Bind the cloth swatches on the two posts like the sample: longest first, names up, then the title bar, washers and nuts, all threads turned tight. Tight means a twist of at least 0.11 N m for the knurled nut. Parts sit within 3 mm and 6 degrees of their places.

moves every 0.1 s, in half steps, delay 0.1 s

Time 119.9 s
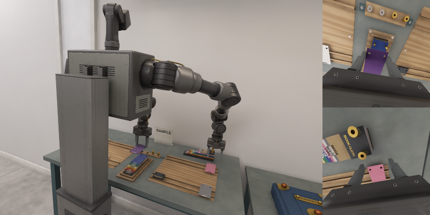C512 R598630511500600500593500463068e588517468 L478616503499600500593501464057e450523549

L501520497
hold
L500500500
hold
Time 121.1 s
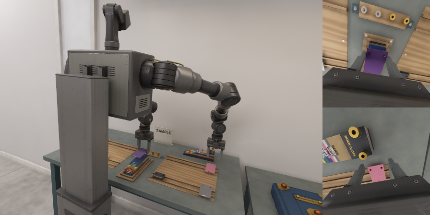C512 R598630512500600500593500463068e588517468 L480621507500600500593500463057e448525550

L499532498
L500534500
L500530500500502500511
L499518498
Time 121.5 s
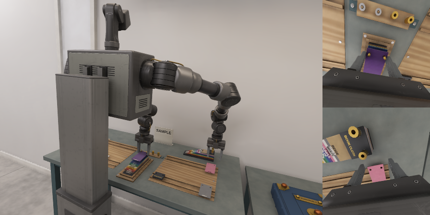C512 R598630512500600500593500463068e588517468 L480628507500600500593500463057e447530549

L499508498500500500500
hold
hold
hold
L500478500
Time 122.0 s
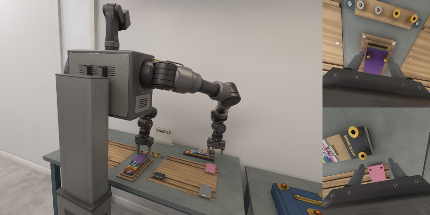C512 R598630512500600500593500463068e588517468 L480630507500600500593500463068e447531548

L498456501
L489436502
L472434505e495450525
L446452510
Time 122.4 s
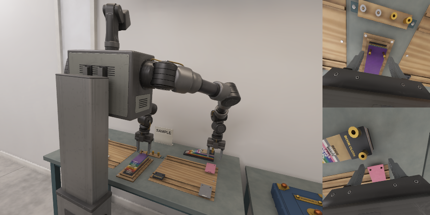C512 R598630512500600500593500463068e588517468 L479620507500600500593500463068e447523552

L422476517
L401494521
L389500522
L385500523
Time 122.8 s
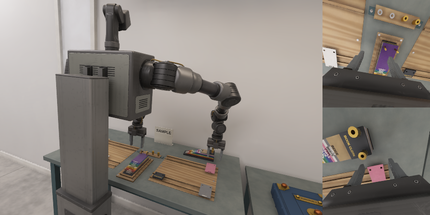C512 R598630512500600500593500463068e588517468 L465616510500600500593500463068e440522558

L385502523
L385506523e418510539
L386516522e410518535
L395538520e395538528
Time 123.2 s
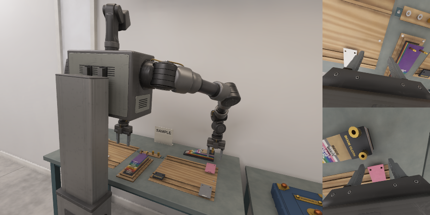C512 R598630512500600500593500463068e588517468 L442616514500600500593500463068e424524567

L406558518e384556518
L428562515e390560505
L450550512e400556495
L475530505e435538493
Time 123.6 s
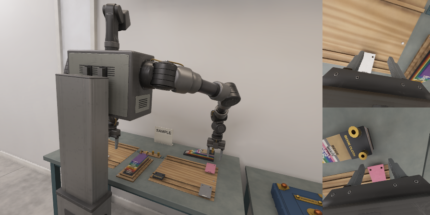C512 R598630512500600500593500463068e588517468 L423626517500600500593500463068e402533571

hold
hold
hold
hold
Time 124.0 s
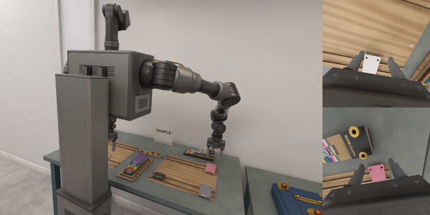C512 R598630512500600500593500463068e588517468 L420630518500600500593500463068e394538570

B496500500
B483500500
B468500500
B458500500
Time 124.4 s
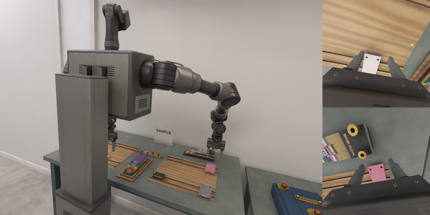C512 R596631509500600499593500463068e585517462 L419630515499600499593500463068e391538563

B458500500
B467500500
B484500500
hold
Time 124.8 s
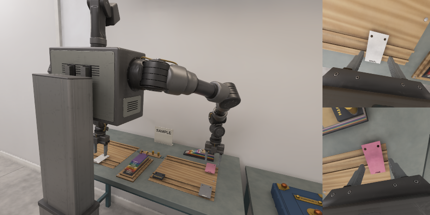C512 R589628492500600501593500463068e579517450 L411629499500600501593500463068e386538552

hold
hold
L497498495
hold
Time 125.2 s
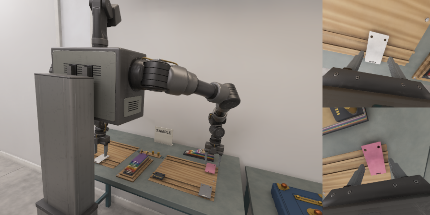C512 R590630495500600500593500463068e579517450 L412630501499600499593500463068e385538552

hold
hold
hold
hold
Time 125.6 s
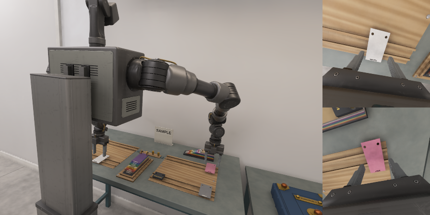C512 R589629493500600500593500463068e579517450 L411629499500600500593500463068e385538551

hold
R491508494
R488522493
R492534498500502500500
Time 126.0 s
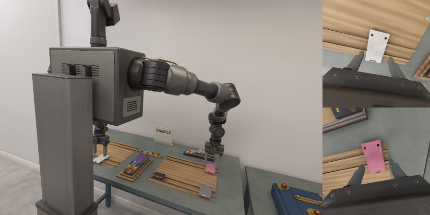C512 R588631493500600500593500463068e579518450 L411629500500600500593500463068e385538551

R498536501
R500530500
R500518500
R499506498
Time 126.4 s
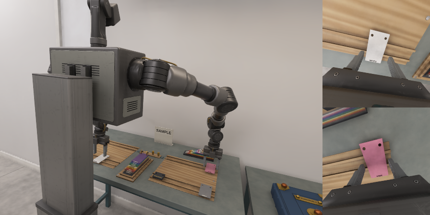C512 R588637493500600500593500462068e577523451 L412630500500600500593500463068e385538551

hold
hold
hold
R500502500500500500479
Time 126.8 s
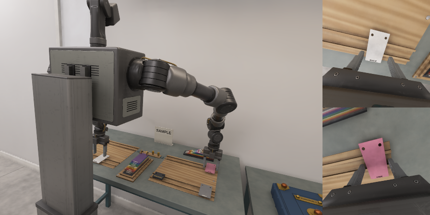C512 R588638493500600500593500462068e577523451 L411629500500600500593500463068e385538551

hold
R500500500
hold
hold
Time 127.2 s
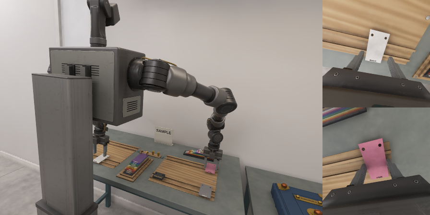C512 R588638493500600500593500462057e577523451 L411630500500600500593500463068e385538551

hold
R493478500
R483454500
R467424501
R445412501
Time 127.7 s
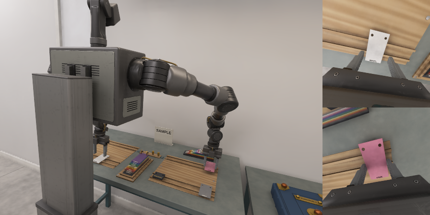C512 R586632493500600500593500462057e580517449 L411630500500600500593500463068e385538551

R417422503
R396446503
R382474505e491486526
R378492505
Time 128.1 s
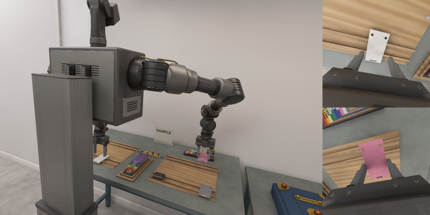C512 R569618493500600501592500462057e581510448 L411629500500600500593500463068e385538551

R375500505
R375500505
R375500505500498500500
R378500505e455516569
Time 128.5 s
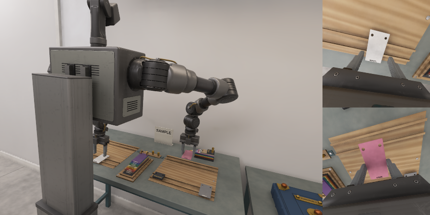C512 R544618494500600500593500462057e575513458 L411630500500600500593500463068e385538551

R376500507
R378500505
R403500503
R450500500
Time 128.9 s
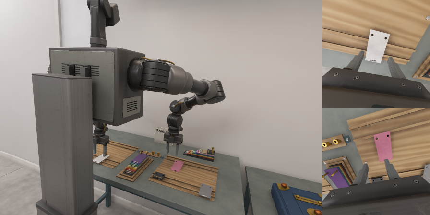C512 R519618495501600500593500463047e564517472 L411630500500600500593500463068e385538551

hold
hold
R519500497
R538506496498500501521
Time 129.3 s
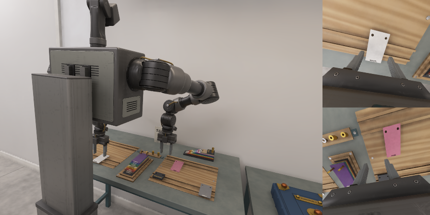C512 R516618495500600500593500463047e564517473 L411629500500600500593500463068e385538551

R566524494
R584546492
R579558492501502502500
R559554494
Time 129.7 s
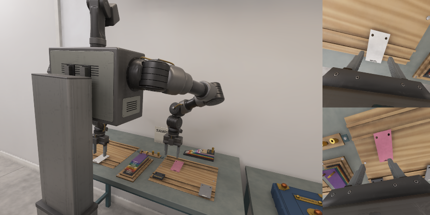C512 R529624494500600499593500463068e570520463 L411630500500600500593500463068e385538551

R530534499
hold
hold
R499498498
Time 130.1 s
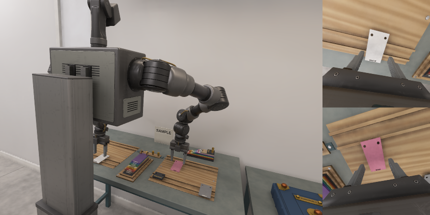C512 R535630494499600500593501462068e571522461 L411630500500600500593500463068e385538551

hold
R502506499502500499500
R498518501505500497500
R497530502509500496500
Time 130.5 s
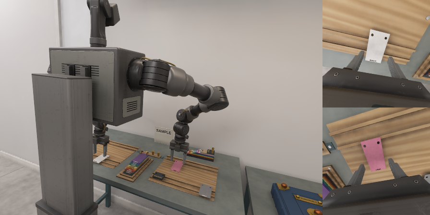C512 R535630493500600500592500462068e571523461 L411629500500600500593500463068e385538551

R497538502509500496500
R498534501508500497500
R500524500
R500512500
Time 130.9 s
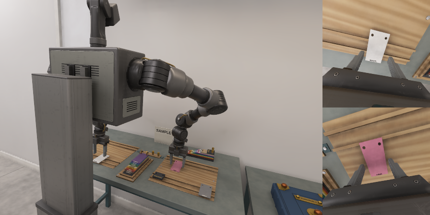C512 R535638494502600506592500462068e570528460 L411630500500600500593500463068e385538551

hold
hold
R500500500502500499479
hold
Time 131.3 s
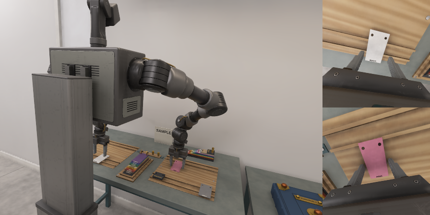C512 R535639494502600507593500462068e570529459 L411630500500600500593500463068e385538551

R500500500500500500500
hold
hold
hold
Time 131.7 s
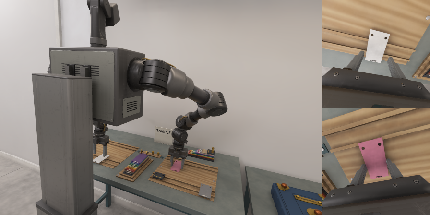C512 R535639494502600507593500462057e570529460 L411630500500600500593500463068e385538551

R500494500498500501500
R499488498494500502500e498486511
R501482497491500504500e499480513
R498480497489500505500
R484472498492500503500
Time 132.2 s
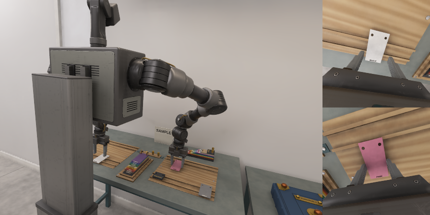C512 R535637494501600504593500462057e570527461 L411629500500600500593500463068e385538551

R470460501
R449442503
R433428504
R414434505
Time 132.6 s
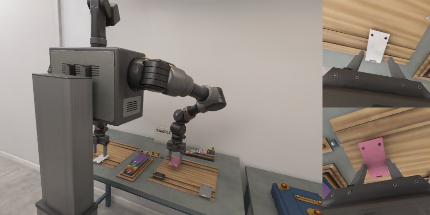C512 R527627494500600501592500462057e568521466 L411630500499600500593500463068e385538551

R401450507
R395474506e435498571
R392490508e426504572
R389500508
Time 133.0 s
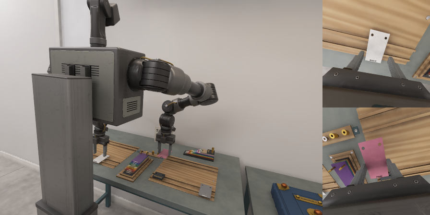C512 R508618495500600500593500462057e556519479 L411630500500600500593500463068e385538551

R389500508
R396500508500498500500
R404500505
R423500504
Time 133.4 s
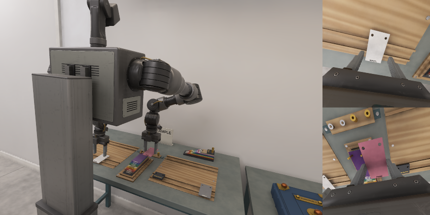C512 R489618496500600500593500462057e543522488 L411630500500600500593500463068e385538551

R446500503
R472508502
R488514501
R499512498
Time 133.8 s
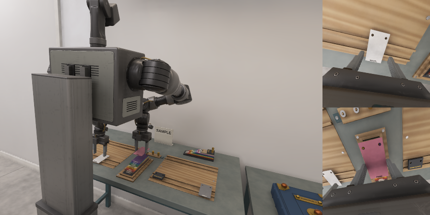C512 R477619497500600500593500463057e531526493 L411630500500600500593500463068e385538551

R500504500
hold
hold
hold
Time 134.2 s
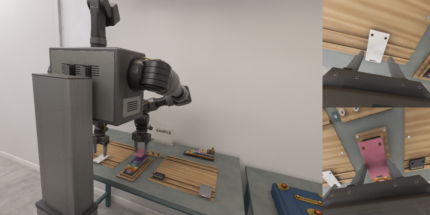C512 R476620497500600500593500463057e531526493 L411630500500600500593500463068e385538551

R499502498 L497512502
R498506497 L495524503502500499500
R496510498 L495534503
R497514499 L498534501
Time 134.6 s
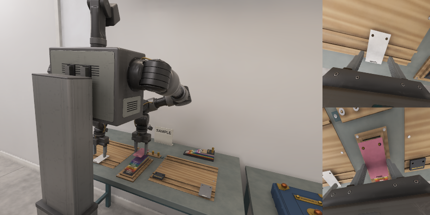C512 R476621496500600500593500463057e531527493 L411633500500600500593500463068e382541550

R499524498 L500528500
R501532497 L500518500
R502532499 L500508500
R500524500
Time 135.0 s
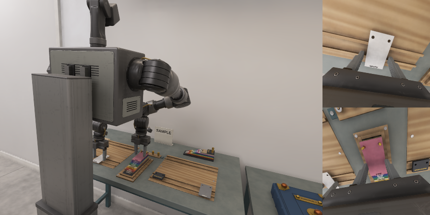C512 R476626496500600500593500463047e530531492 L410638500500600500593500463068e380544549

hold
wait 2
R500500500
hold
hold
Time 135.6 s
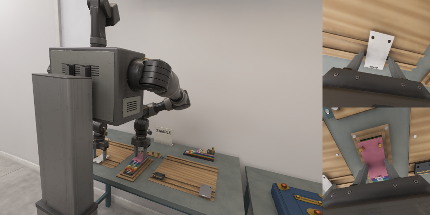C512 R476628496500600500593500463047e530532491 L410638500500600501593500463068e380544549

hold
hold
R500498500
R500496500500500500521 L502502499498500501479
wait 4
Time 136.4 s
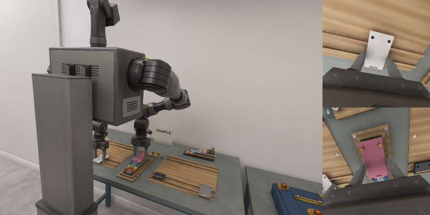C512 R476628496500600500593500463068e530532491 L411638500500600500593500463057e380544549

hold
R513488491 L503482501
R528478481 L510460500
R550482466 L529434497
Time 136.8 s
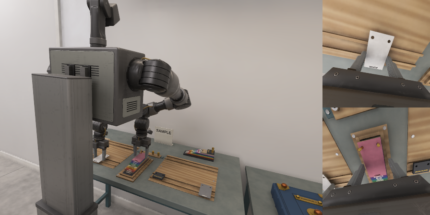C512 R477626495500600500593500463068e531531491 L411636500500600500593500463057e380543549

R569494453 L547420495500500500500
R586500442 L572422495
R593500437 L590440494
R594500436 L604464492e618444485
